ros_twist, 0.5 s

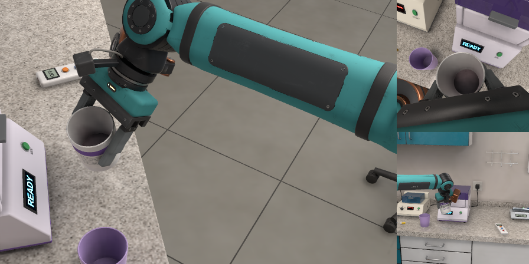R 522 499 159, -14 51 -85, 85 51 17, 70. Camera -53 525 719, 69 -24 -68, -26 -96 7

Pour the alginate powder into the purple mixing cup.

twist: {linear: {x: -0.067, y: 0.016, z: -0.007}, angular: {x: -0.17, y: -0.50, z: 0.47}}
gripper: {position: 0.060}
